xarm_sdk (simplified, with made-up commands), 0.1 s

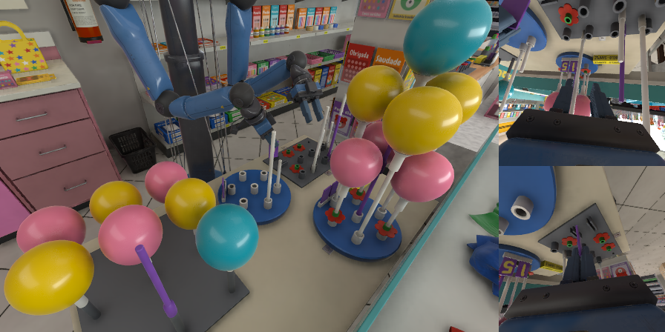R 427 202 872, 6 52 -85, -99 11 0, 6. L 453 341 961, 76 -3 -65, 5 100 0, 34. Base. Camera 1042 -146 1314, -73 30 -62, 37 93 1
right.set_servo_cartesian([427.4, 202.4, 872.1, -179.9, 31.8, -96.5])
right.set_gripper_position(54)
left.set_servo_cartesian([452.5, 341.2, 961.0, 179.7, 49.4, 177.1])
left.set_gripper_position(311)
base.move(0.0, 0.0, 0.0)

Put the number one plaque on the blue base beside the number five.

right.set_servo_cartesian([433.7, 185.3, 873.7, -179.9, 32.1, -105.3])
right.set_gripper_position(0)
left.set_servo_cartesian([457.0, 340.6, 961.1, 180.1, 48.3, 186.4])
base.move(0.2, -0.1, 0.0)
